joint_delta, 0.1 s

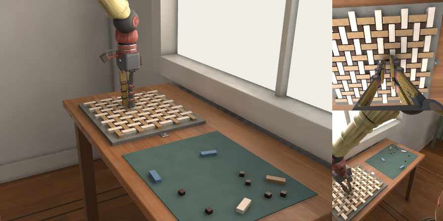R joints -10 49 23 62 0 45 30, 746 130 41, 0 0 -100, 34 94 0, 12. Torso joints 249. Camera -22 -734 469, 69 62 -38, 67 -74 0

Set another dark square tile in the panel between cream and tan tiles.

R500502500499499500497515
